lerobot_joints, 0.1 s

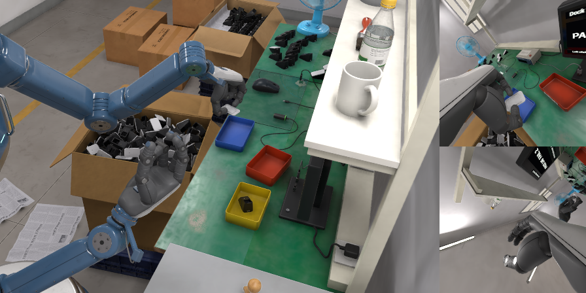R joints -4 0 -9 124 132 -28 64, 597 -106 445, 9 9 99, 79 61 -12, 39, tips 21 36 177, 33 97 178, 9 97 178, -14 57 94, -31 56 85. L joints 35 22 -11 106 -2 -106 47, 798 383 198, 9 0 -100, -74 -67 -7, 16, tips 25 -39 155, 24 -91 157, 9 -63 92, -14 -59 82, -31 -59 74. Torso joints 353. Camera 655 -885 1091, 7 77 -64, 100 -6 4
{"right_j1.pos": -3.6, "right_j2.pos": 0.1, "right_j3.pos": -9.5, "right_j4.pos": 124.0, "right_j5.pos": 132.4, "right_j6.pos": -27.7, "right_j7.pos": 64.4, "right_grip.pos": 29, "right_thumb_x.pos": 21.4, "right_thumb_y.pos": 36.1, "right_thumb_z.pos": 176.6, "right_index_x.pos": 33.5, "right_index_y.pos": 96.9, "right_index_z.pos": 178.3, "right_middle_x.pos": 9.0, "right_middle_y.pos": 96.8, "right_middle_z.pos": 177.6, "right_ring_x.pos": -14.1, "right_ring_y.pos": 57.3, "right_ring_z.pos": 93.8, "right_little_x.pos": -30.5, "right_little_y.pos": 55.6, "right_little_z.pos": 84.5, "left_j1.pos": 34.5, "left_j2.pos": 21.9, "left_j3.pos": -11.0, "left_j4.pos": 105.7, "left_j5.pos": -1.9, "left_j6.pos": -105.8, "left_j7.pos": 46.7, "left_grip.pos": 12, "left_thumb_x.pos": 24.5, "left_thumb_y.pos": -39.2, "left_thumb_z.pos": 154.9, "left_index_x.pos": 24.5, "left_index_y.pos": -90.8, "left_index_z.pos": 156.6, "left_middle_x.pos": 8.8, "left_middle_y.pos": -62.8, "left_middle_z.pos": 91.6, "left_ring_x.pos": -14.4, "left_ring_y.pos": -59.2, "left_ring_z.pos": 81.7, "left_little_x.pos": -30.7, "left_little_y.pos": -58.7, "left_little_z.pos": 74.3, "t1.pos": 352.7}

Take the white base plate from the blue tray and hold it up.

{"right_j1.pos": -3.6, "right_j2.pos": 0.1, "right_j3.pos": -9.5, "right_j4.pos": 124.0, "right_j5.pos": 132.4, "right_j6.pos": -27.7, "right_j7.pos": 64.4, "right_grip.pos": 29, "right_thumb_x.pos": 21.6, "right_thumb_y.pos": 36.1, "right_thumb_z.pos": 176.7, "right_index_x.pos": 33.4, "right_index_y.pos": 96.9, "right_index_z.pos": 178.3, "right_middle_x.pos": 9.0, "right_middle_y.pos": 96.9, "right_middle_z.pos": 177.5, "right_ring_x.pos": -14.2, "right_ring_y.pos": 57.3, "right_ring_z.pos": 93.9, "right_little_x.pos": -29.6, "right_little_y.pos": 55.9, "right_little_z.pos": 84.2, "left_j1.pos": 35.7, "left_j2.pos": 21.2, "left_j3.pos": -12.2, "left_j4.pos": 111.3, "left_j5.pos": 1.3, "left_j6.pos": -108.8, "left_j7.pos": 44.1, "left_grip.pos": 1, "left_thumb_x.pos": 25.0, "left_thumb_y.pos": -43.3, "left_thumb_z.pos": 153.6, "left_index_x.pos": 25.6, "left_index_y.pos": -87.2, "left_index_z.pos": 155.1, "left_middle_x.pos": 8.7, "left_middle_y.pos": -62.9, "left_middle_z.pos": 91.6, "left_ring_x.pos": -14.3, "left_ring_y.pos": -59.0, "left_ring_z.pos": 81.7, "left_little_x.pos": -30.0, "left_little_y.pos": -58.2, "left_little_z.pos": 75.1, "t1.pos": 353.2}
